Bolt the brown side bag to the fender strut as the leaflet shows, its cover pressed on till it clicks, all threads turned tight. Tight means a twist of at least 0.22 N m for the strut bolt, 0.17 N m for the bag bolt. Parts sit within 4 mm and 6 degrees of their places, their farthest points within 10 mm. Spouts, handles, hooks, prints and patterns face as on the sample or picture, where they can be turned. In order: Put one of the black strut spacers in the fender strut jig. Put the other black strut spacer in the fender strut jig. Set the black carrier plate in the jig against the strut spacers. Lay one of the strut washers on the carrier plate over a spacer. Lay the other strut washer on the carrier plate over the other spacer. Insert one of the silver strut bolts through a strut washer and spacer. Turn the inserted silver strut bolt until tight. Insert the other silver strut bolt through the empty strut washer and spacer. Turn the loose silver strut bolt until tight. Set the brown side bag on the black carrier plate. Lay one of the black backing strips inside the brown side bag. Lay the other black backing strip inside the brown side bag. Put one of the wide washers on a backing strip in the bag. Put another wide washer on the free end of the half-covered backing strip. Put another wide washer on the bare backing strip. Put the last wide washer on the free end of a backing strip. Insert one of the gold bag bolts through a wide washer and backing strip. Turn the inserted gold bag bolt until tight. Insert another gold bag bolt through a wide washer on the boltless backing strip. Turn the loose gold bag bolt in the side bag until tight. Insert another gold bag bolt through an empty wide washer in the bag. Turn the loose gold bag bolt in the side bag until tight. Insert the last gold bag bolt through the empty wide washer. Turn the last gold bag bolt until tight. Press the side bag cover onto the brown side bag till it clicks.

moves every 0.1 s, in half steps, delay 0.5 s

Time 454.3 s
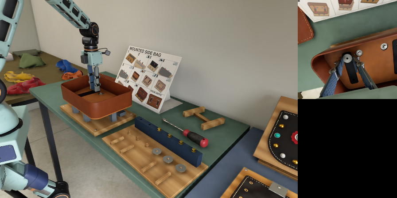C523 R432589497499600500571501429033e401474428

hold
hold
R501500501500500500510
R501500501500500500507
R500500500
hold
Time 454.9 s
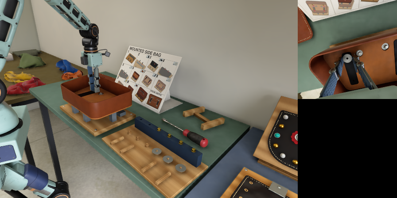C523 R432591497499600500571501429033e401474429

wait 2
R500478500
R500454500
R504430496
R511418486
R522424469500500500500
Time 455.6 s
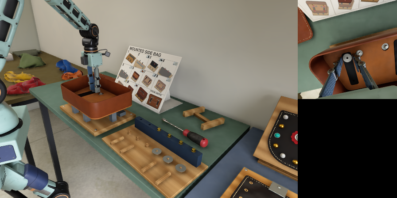C523 R432591497499600500571501429040e401474429

R536444452
R552470433
R563488419500502500500
R567496412
R567498412
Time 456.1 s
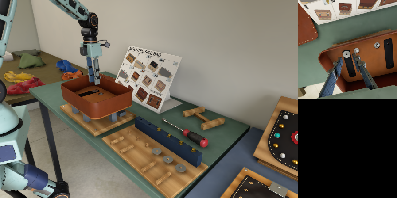C523 R433577496499600500571501429040e397471424

R568500413
R567502412497502500500
R567502412
R567500412499502499500
R568500410
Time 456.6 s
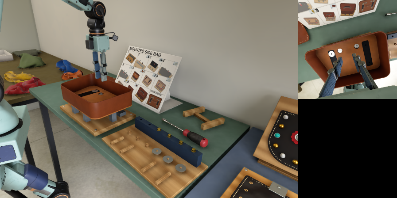C523 R447569477499600501570501429040e393468414

R567500412
R567500412499502499500
R567500412
R567500412499502499500
R567500412
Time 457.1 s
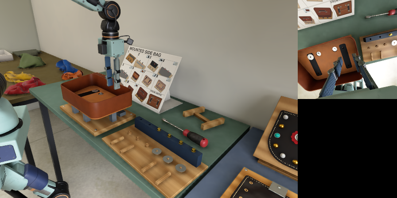C523 R466569453499600501570501428040e396468409

R567500412499502499500
R566500413e548520474
R566504413
R566508413
R554524427500502500500
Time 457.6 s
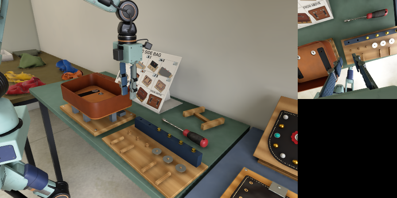C523 R484569429500600501569501427040e404470406

R545544443
R529570464
R517590480
R504600493
R501594499
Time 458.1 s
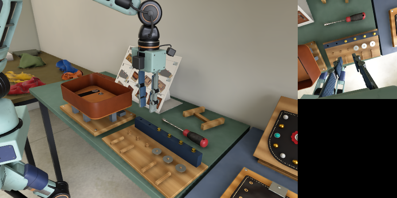C523 R503569405500600501568501427040e418476399

R500576500
R499552501500500497500
R499524501
hold
hold
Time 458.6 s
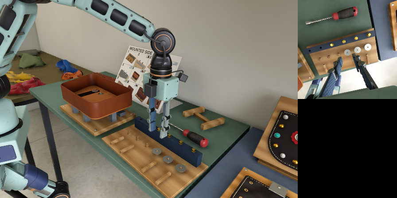C523 R510589395499600501567501426040e430484396

R500512500
R500524500
R500524500
R500516500
R500508500
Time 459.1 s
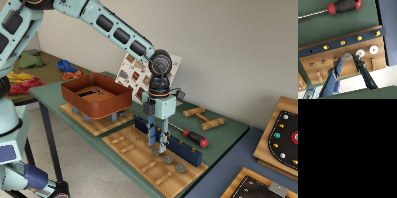C523 R510601395501600501567500426040e433487396

R500504500
hold
hold
R500500500500500500490
hold
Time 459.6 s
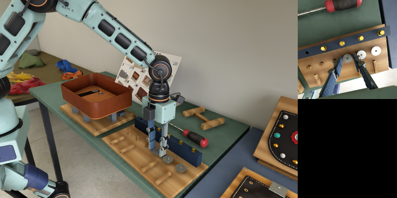C523 R510605396501600501567500426040e435489396

hold
hold
hold
hold
R500478500500500500496
R500454500
